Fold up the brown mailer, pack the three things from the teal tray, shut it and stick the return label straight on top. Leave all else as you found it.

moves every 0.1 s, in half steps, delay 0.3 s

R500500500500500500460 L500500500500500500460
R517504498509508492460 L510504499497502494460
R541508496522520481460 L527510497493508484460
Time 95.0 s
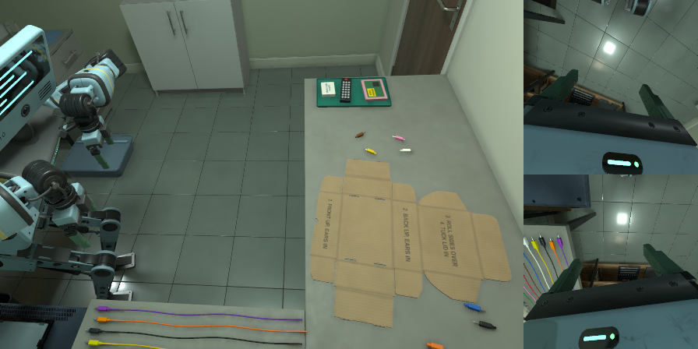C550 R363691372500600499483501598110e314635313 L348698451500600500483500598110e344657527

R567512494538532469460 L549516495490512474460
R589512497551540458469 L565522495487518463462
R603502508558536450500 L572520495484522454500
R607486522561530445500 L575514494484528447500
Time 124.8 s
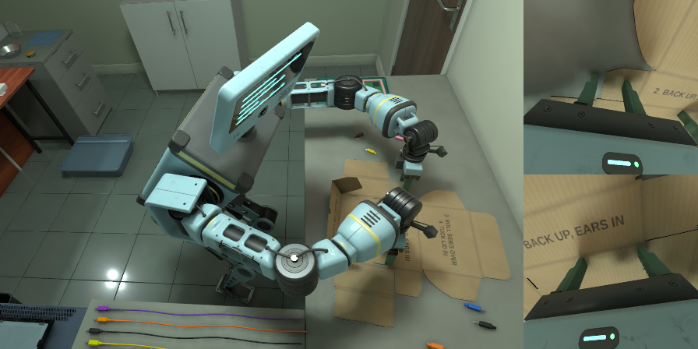C550 R574731366504600499478500403090e505678330 L599730423498600491479491403042e561682494

R502528505 L497508480
L496502482
L496496482
L496490482
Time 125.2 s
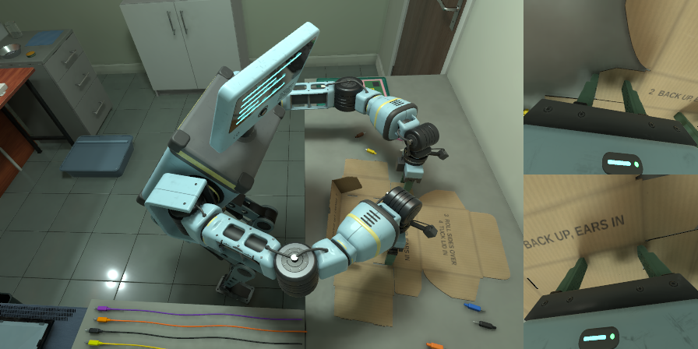C550 R574731366504600499478500403090e505678330 L599730421498600492480492402043e561682491

L495484481
L493480480
L493478480
R502528508 L493472475
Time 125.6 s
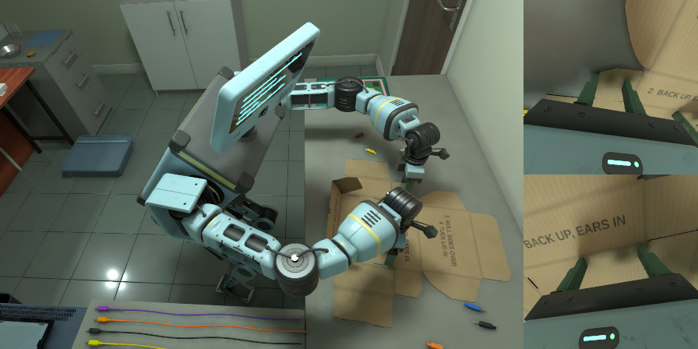C550 R574731366503600499477500403090e505678330 L600729420499600492479492403043e561682490

L492468473494500503500
L490464465484500505500
L489464459471500507500
L488468452463500509500
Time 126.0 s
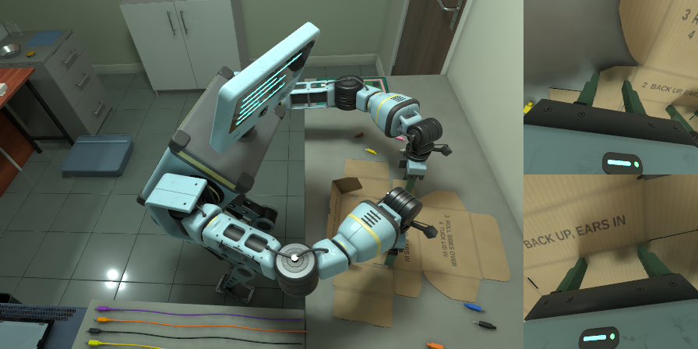C550 R574731366503600499477500403090e505678330 L599723419499600492479491403043e560679489

L487478446462502511500e501512519
L485492437465502510500
L485508434469500510500
L486532432474500509500
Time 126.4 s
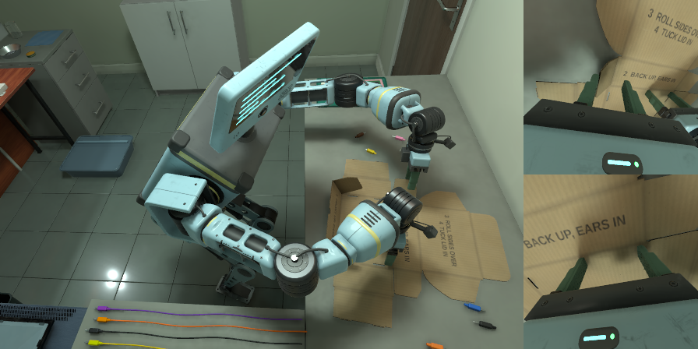C550 R574731366504600499477500403090e505678330 L598714412495596473480473406042e560677490

L488556440483500506500
L491582456491500504500
L500596472498500503500
L499560477
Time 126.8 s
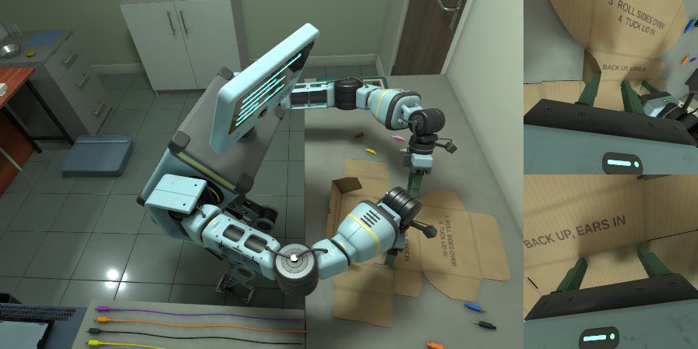C550 R574731366504600499478500403090e505679330 L594710399491588453481453414040e561680489

L499538486
L499522493
hold
hold
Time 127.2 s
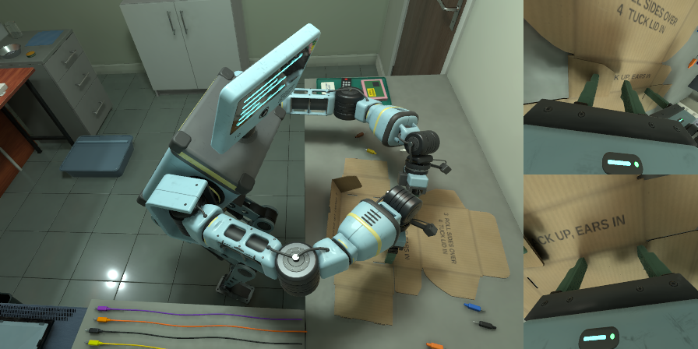C550 R575731367504600499478500402090e506679330 L593725394489587451482450415042e560688486

R499514497 L500518496
R499500497 L501522494
R501484498 L502522497
R503468495500500500460 L501522498
R507458476502500501460
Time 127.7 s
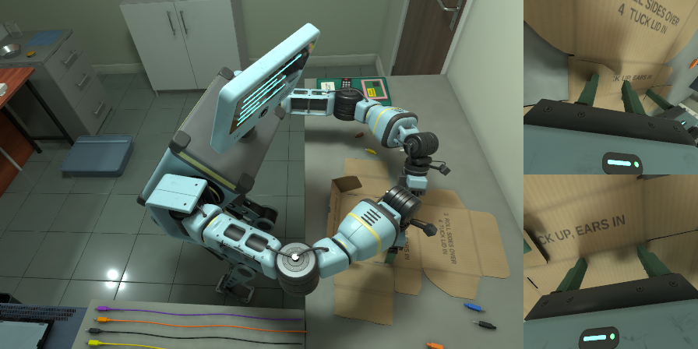C550 R574731367504600499478500402090e505679330 L593725393490587451482450415041e560689485

R510458453504500500460
R519474426507500499469
R527494407509498500500
R530506402511498501500
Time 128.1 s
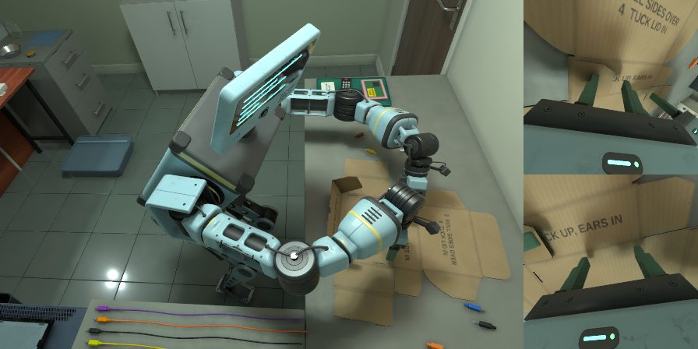C550 R575725365503600500478500402073e505676330 L593725393490587451482450415041e560689485

R530510407509498500500
R526520421506500501500
R522532441504500500500
R515536469
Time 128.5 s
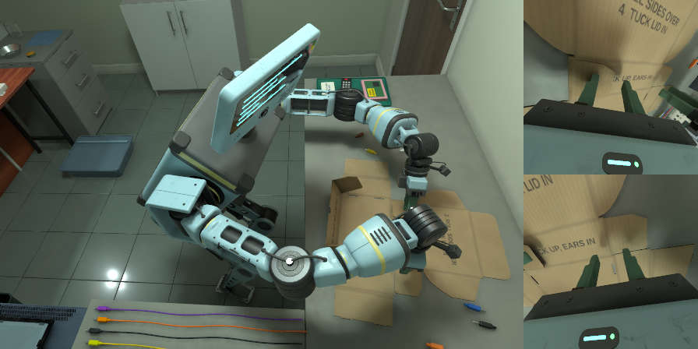C550 R579722347503600506479507402042e503676327 L593725393490587451482450415041e560689485

R508532491500500500500
R504526500500500500500
R502520501
R502514501
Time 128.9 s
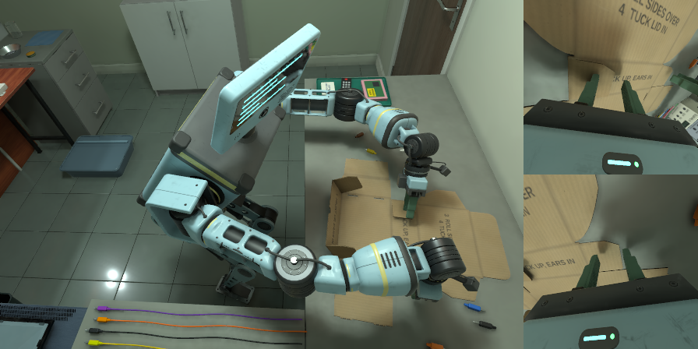C550 R583727333502599510479510403042e505679329 L593725393490587451482450415041e560689485

hold
hold
hold
hold
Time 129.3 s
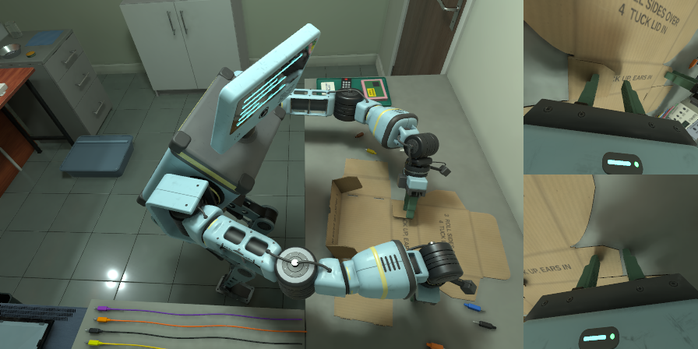C550 R583731334502599510479510403042e505681329 L593725393490587451482450415041e560689485

R503508499
R503514499
hold
L500522500
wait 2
R501512507 L500524500
R500510516 L500526500
R499508522 L499526497
R501506523 L499526493
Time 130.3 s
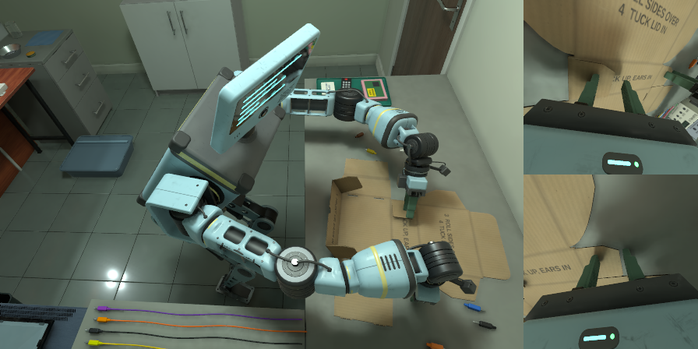C550 R583731334502600509479509403042e505681329 L593725393490587451482450415041e560689485

R501506519
hold
R502500517
R504494518
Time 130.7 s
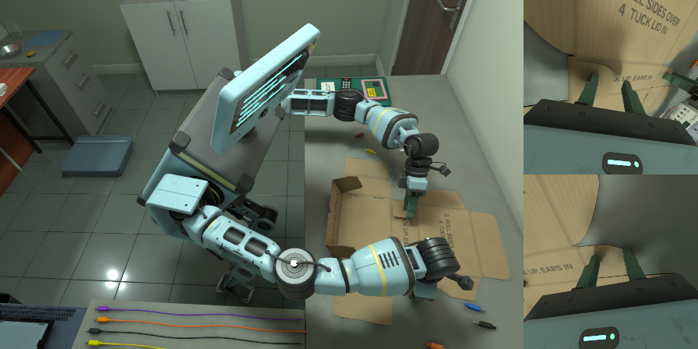C550 R582731336503600508479508403043e505681329 L594726393490587452481451415042e560689485

R505488519
R505486519
R506484522
R506480522
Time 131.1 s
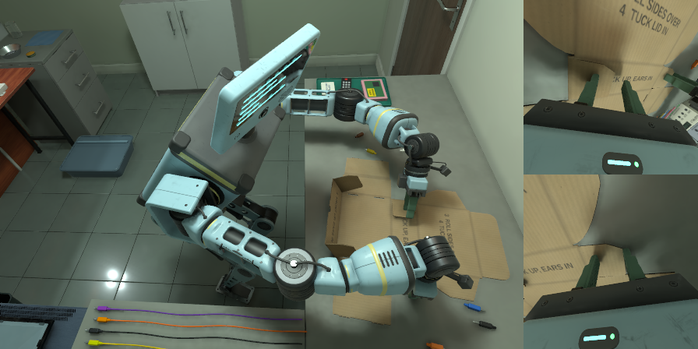C550 R582730336502600508478508403043e504681329 L594726393490587452481451415042e560688485

R507474525
R508470527507498499500
R508466534517496498500
R510466540528496495500
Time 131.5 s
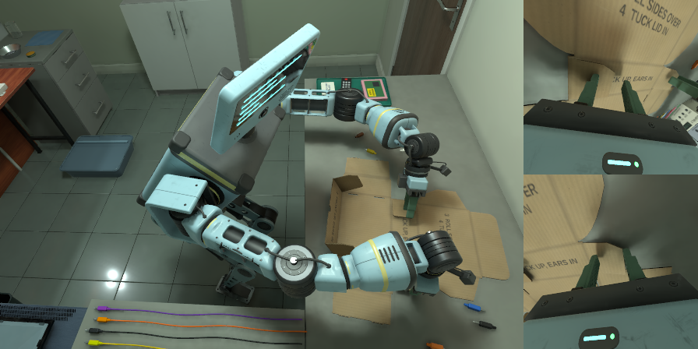C550 R582726337502600508478508403043e505679329 L594726393490588453481452414042e560688485

R509472544533498494500
R510478547536498493500
R513488554535498495500
R513500558532498495500
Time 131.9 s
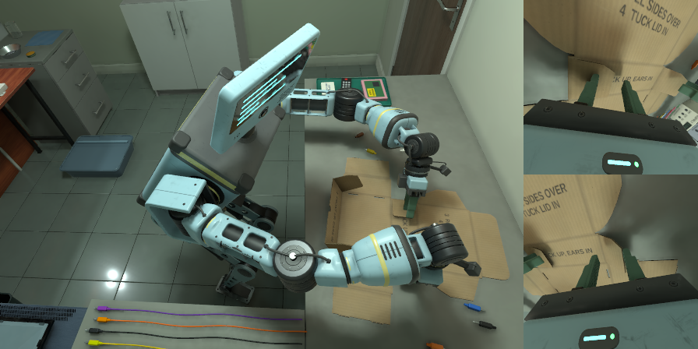C550 R584717342505598519479520404043e505676331 L594726393490587452481452415042e560688485

R514520561527498497500e500524500
R514540556522498498500e503528502
R511562545513500501500
R509578528507502504500
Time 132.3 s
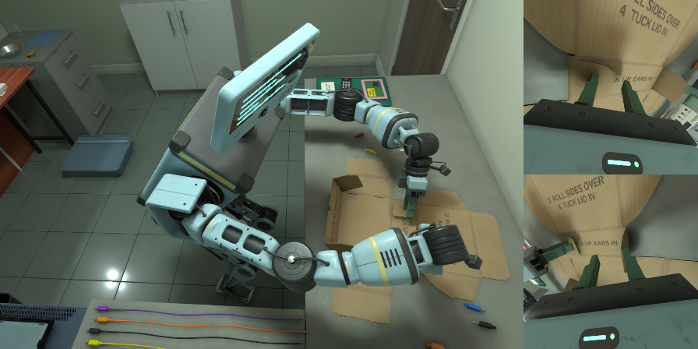C550 R586711353510591541481542411041e505677330 L594726393490587452481451415041e560688485

R507568520505500503500
R505542519
R504526509
hold
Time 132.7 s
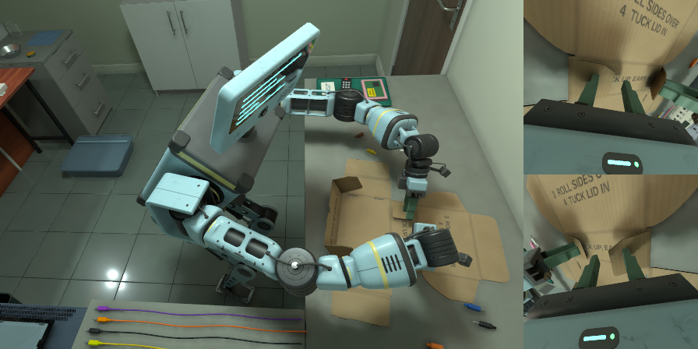C550 R588722362511587548482550415042e506683331 L593726392490587451481450415041e560688484

hold
hold
hold
hold
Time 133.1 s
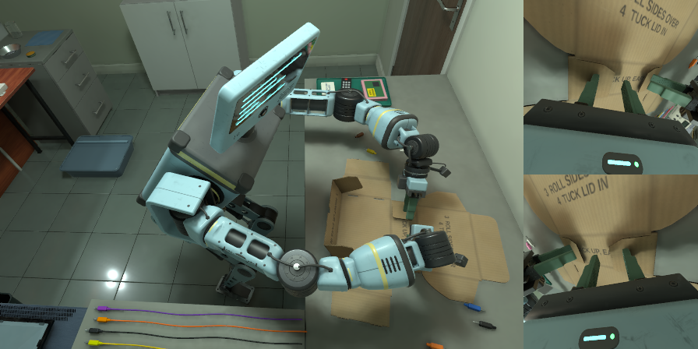C550 R588726364510587549482550415042e506686331 L593725392490586451482450416041e560689484

R504504500
hold
R504504500
hold
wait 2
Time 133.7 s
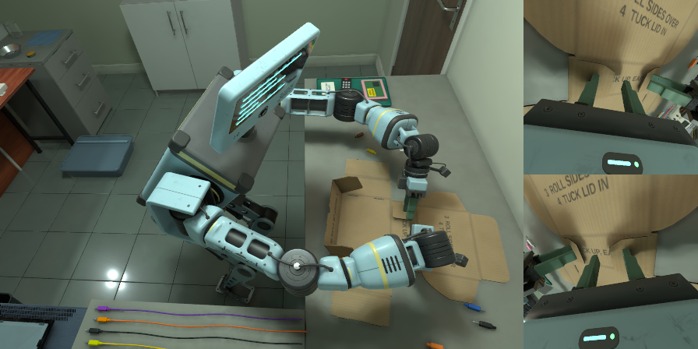C550 R588726364510587549482550415042e506686331 L593725392490586451482450416041e560689484

R503502499 L502524501
R497496494495504502500 L498510503502502501500
R489486487486506504500 L496496507507504499500
R489480475471504507500 L498482515520504497500
R489480466459500511500 L502472524533504494500
R488490456457498519500 L508476543546502496500
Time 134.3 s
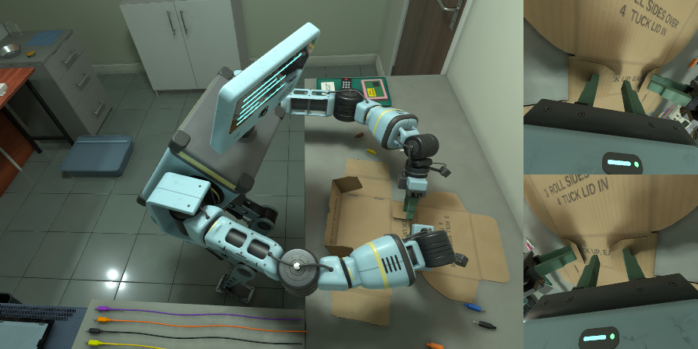C550 R588726364510587547481548415042e506685331 L593725392490587451481450415041e560688484

R487500446459498523500 L511490557553502500500
R489502450465498522500 L513496558550502501500
R491502458472500517500 L510498552542502503460
R495500476483500509500 L506500531524502502460
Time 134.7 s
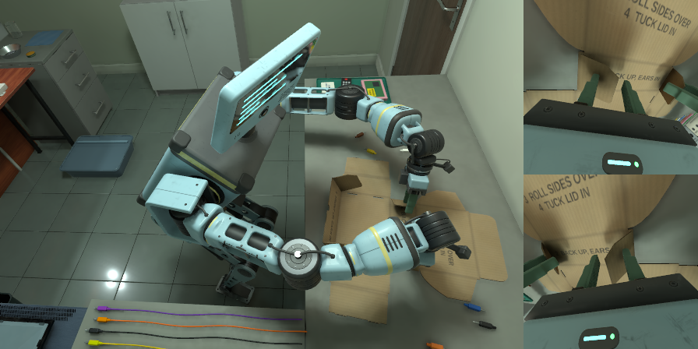C550 R585722356502597523477523405042e508677335 L594721398491596473478472407042e559680478

R498502492 L503500511509500500463
hold
hold
hold
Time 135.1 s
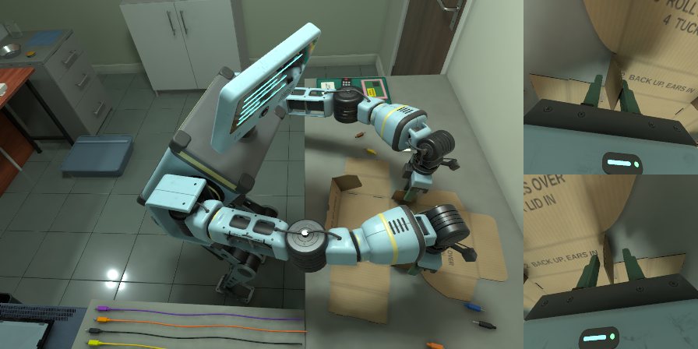C550 R583722348490599503476501403042e512674343 L596721408489599502476499403023e556675468

R500500500500500500476 L498500499499500497500
R497498501 L498500499498500492500
R495494502499500502500 L496498502497500485500
R492492502501500503500 L492496502495500476500
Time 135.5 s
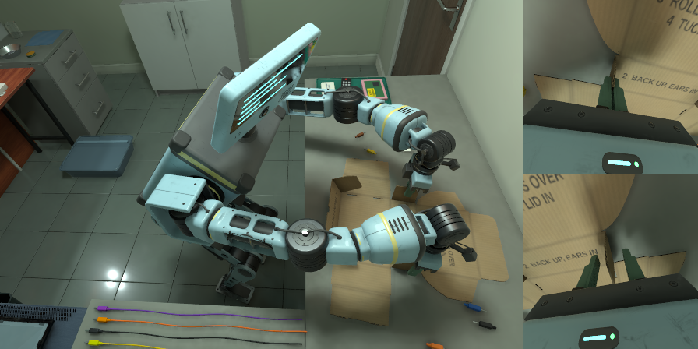C550 R583722348490599503476500403042e512674343 L596721408490599502477500403002e556675468

R489490503501500503500 L489494503493500471500
R485490503500500504500 L489494503491502467500
R484492505502500505500 L487494502491502463500
R485492503502500505500 L486494504491500463500
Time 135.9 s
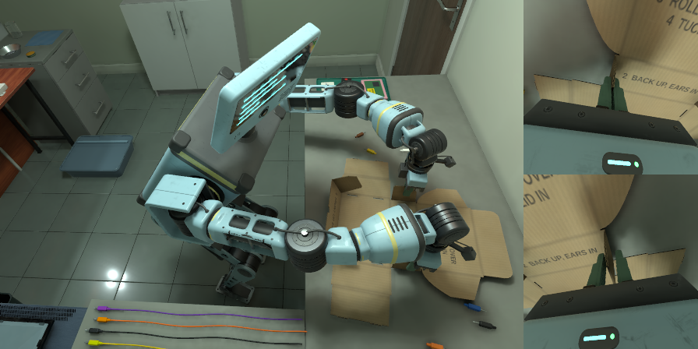C550 R582721348489599503476500403018e512674342 L595720408500600500477500403002e558674475

R485492503 L486496504491500463500
R484494505501500503500 L485496503491500463500
R482496504502500505500 L484498505492502461500
R482498504 L485500503491502463500
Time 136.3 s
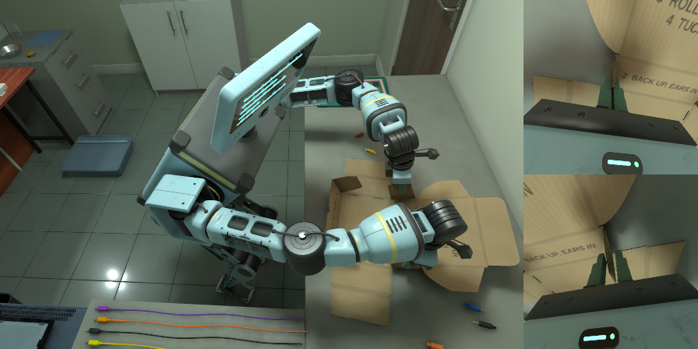C550 R579719349486599503476500403018e510673340 L591718409525597494477500403002e559671487

R485498503501500503500 L486500504492500466500
R489500503501500503500 L489502503494500474500
R492500502501500503482 L493502501496500479500e499492506
R495502502501500503500 L496504500
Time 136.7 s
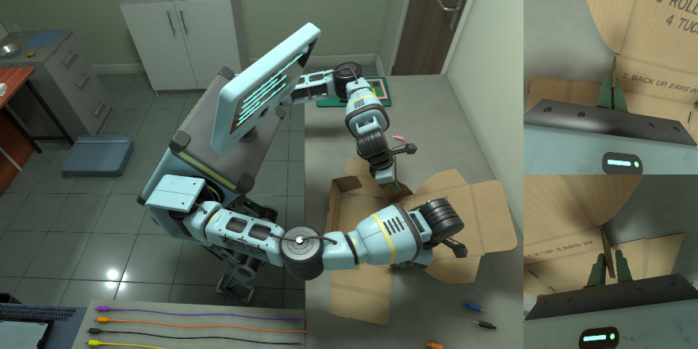C550 R575718350483599504476500403018e508672337 L588716410550586488476500403002e559670494

hold
hold
L503504502501500498540
L503500502
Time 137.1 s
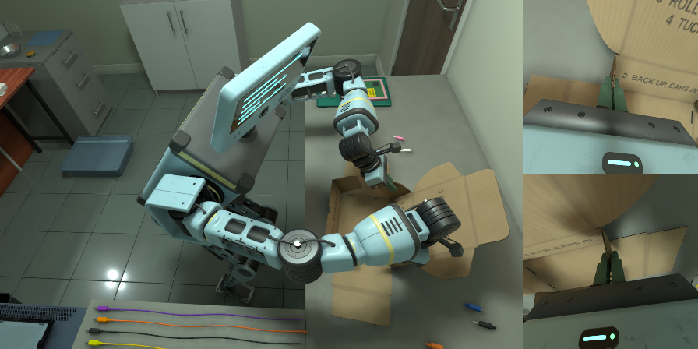C550 R573717350482598504476500403003e508672335 L585716410562577484476499403002e559668495

R500502500498500499500 L497496501
R497502501498500492500 L475500504501500503500
R493502501496500482500 L450508511502500505500
R489504503494500474500 L437514515502500508500
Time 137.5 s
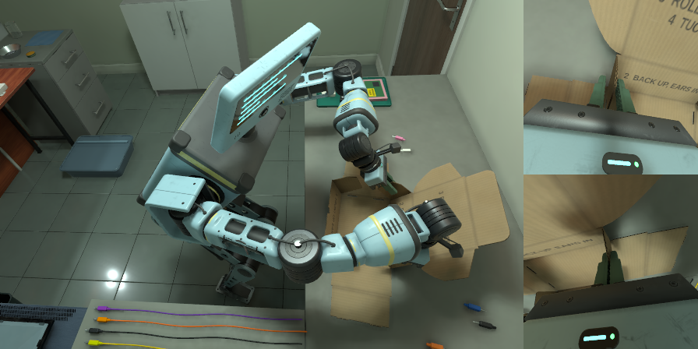C550 R573717350481598505476500403002e508672335 L586717411562577484476500403026e559669496

R486506504493500468500 L430516518503500511500
R484508505492500466500 L428516517503500511500e500496496
R482510504492500466500 L432520514503498511500
R482512504490500465500 L453530510502498508500
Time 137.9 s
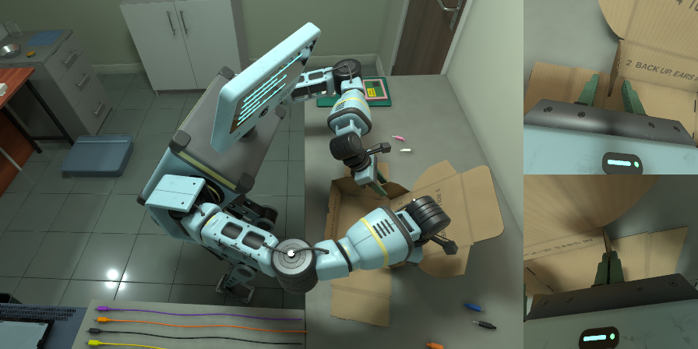C550 R571717351492600502476500403002e503672328 L576718413559579485476500403042e559669496

R483514502491500463500 L481538505
R483514502491500463500 L510530499
R485516503492500466500 L527518492
R485516506493498471500 L537518491
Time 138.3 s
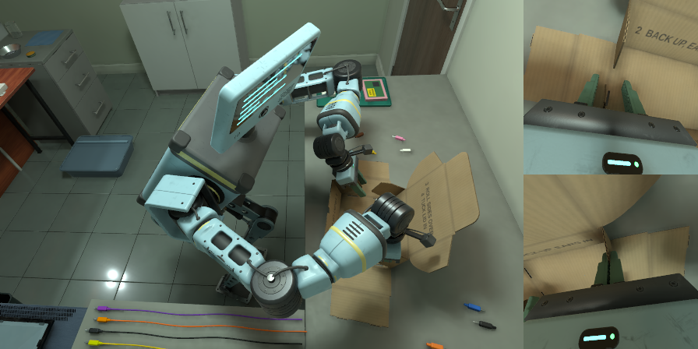C550 R568718352518598495476500403002e492673316 L563722416554583487477500403042e559670495

R489516507493498475500e471504479 L542522491
R492516507496498482500e480506486 L539528492
R494516506497498489500 L533532494
R497514505499496497500 L523532497
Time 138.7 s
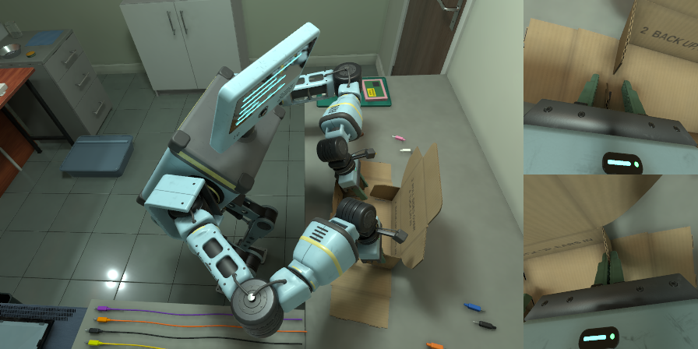C550 R564720352544589489475500403002e483675308 L566725415552584486476499403042e560672496

hold
R502512501
hold
hold
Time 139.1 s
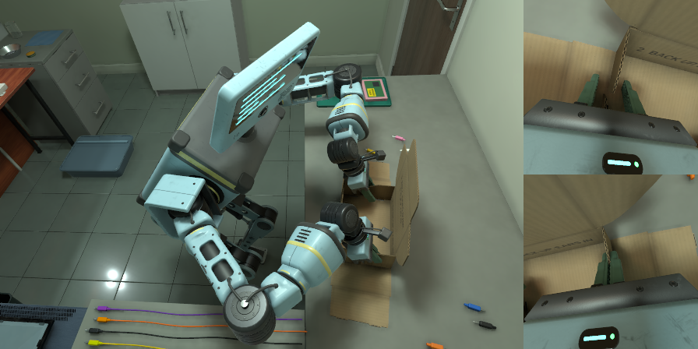C550 R563721353554583486476500403002e479676305 L571726414549586487476499403042e560673496

hold
L511526501500500488460
L511526501500500488460
L511526501501500489467
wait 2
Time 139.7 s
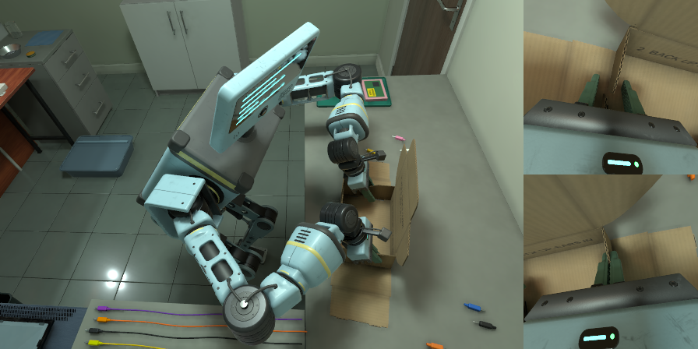C550 R563721352554583486476500403002e479676305 L571726414549586487476499403033e560673496

hold
R502512501502500504540
R500508500
R502496501
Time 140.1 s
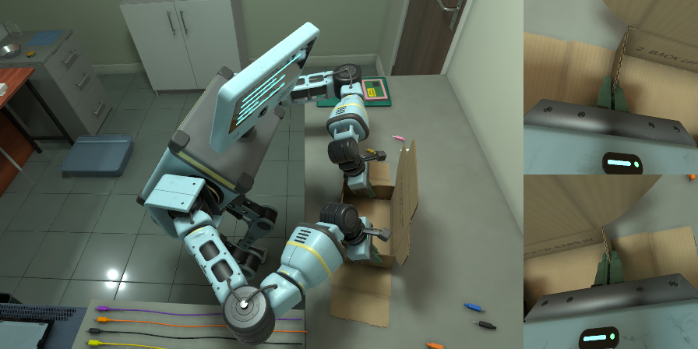C550 R563721353554583487476500403002e479676305 L571726414549586487476499403002e560673496

R500488500499500502500
R495486502
R481470505
R469456503
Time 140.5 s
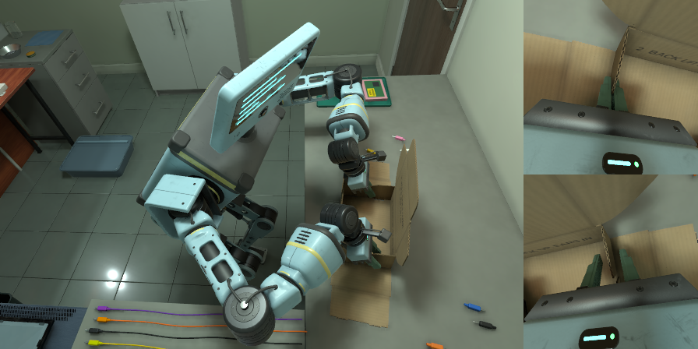C550 R562721353553584487476500403039e479676305 L571726414549586487476499403002e560673496

R462452481502500508500
R465460453505500516500
R475476426505500524500e459486484
R487498410507500529500e467496486
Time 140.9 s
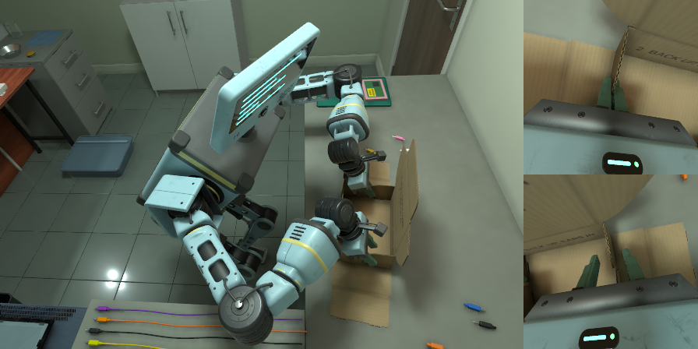C550 R558715354553584487476500403042e477674304 L571726414549586487476499403002e560673496

R490520407513498535500e476508489
R488538411516498537500e489516491
R489552418520498539500e504520498
R489562430521498540500e512522502 Le501508498
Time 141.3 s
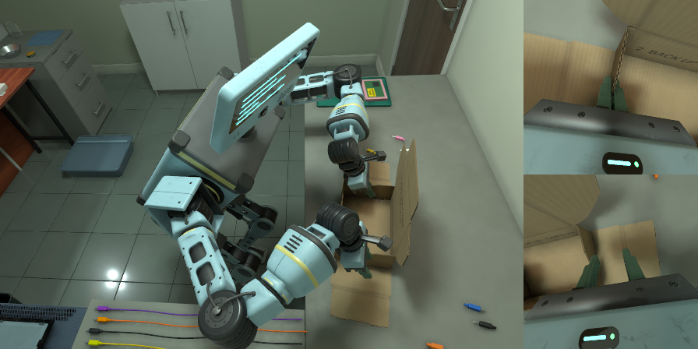C550 R552709339539591490476500403042e469671301 L571726414549586487476499403002e560673496

R492566449517498530500
R497562469510500519500
R501552487504500509500
R504534498501500503500
